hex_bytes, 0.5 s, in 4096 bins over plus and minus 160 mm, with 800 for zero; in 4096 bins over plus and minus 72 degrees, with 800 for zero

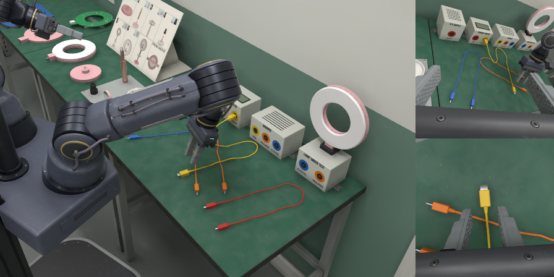R -30 865 984, -33 93 -15, -43 -1 90, 32. L -388 590 1229, 91 42 8, 26 -40 -88, 110. Base. Camera 934, 1 63 78, 100 -2 0

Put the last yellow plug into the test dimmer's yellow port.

80C800A7E8058157FBB5C8007FC7FE800800800000800800800
